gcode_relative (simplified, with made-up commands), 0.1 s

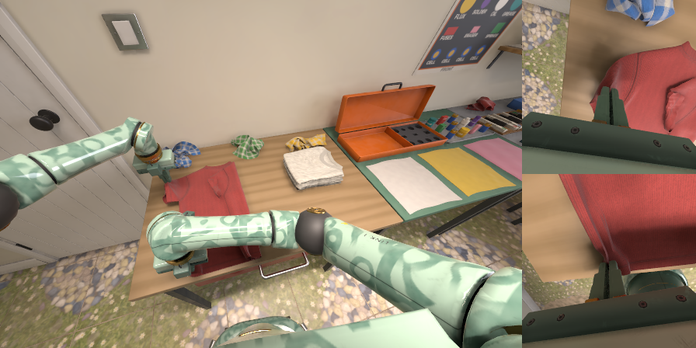R 312 170 811, -2 14 -99, 14 -98 -14, 4. L 613 274 860, 9 3 -100, 14 -99 -2, 2. Base. Head -8 48. Camera 154 -11 1347, 66 -9 -74, -14 -99 0

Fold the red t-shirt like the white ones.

T1 G91 G1 X1.2 Y-2.9 Z1.7 A1.3 B0.1 C0.0 S5.6
T2 G91 G1 X0.8 Y-8.0 Z6.5 A0.5 B-0.8 C0.1 S4.7
